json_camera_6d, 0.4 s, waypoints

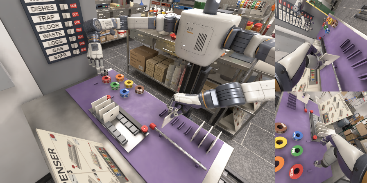R -209 -130 764, -4 76 65, 21 64 -74, 72, tips 15 3 124, 23 90 125, 7 90 126, -10 40 66, -21 39 60. L 144 96 571, -45 77 45, 69 62 -37, 0, tips 15 -40 124, 17 -54 125, 7 -44 69, -10 -40 61, -21 -40 55. Base. Camera 568, 4 -76 -65
{"right": {"position": [-0.209, -0.130, 0.764], "rotation": [0.977, -0.107, 0.185, 0.210, 0.642, -0.738], "gripper": 0.072, "thumb": [0.015, 0.003, 0.124], "index": [0.023, 0.090, 0.125], "middle": [0.007, 0.090, 0.126], "ring": [-0.010, 0.040, 0.066], "little": [-0.021, 0.039, 0.060]}, "left": {"position": [0.144, 0.096, 0.571], "rotation": [0.567, -0.141, 0.812, 0.689, 0.620, -0.374], "gripper": 0.000, "thumb": [0.015, -0.040, 0.124], "index": [0.017, -0.054, 0.125], "middle": [0.007, -0.044, 0.069], "ring": [-0.010, -0.040, 0.061], "little": [-0.021, -0.040, 0.055]}, "base": [0.000, 0.000, 0.000]}

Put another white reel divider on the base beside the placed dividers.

{"right": {"position": [-0.208, -0.130, 0.763], "rotation": [0.978, -0.102, 0.182, 0.205, 0.636, -0.744], "gripper": 0.071, "thumb": [0.015, 0.003, 0.124], "index": [0.023, 0.090, 0.125], "middle": [0.007, 0.090, 0.126], "ring": [-0.010, 0.041, 0.065], "little": [-0.021, 0.039, 0.060]}, "left": {"position": [0.042, 0.088, 0.564], "rotation": [0.500, -0.206, 0.841, 0.647, 0.735, -0.205], "gripper": 0.000, "thumb": [0.016, -0.049, 0.121], "index": [0.018, -0.044, 0.122], "middle": [0.007, -0.044, 0.065], "ring": [-0.010, -0.041, 0.057], "little": [-0.021, -0.040, 0.052]}, "base": [0.000, 0.000, 0.000]}
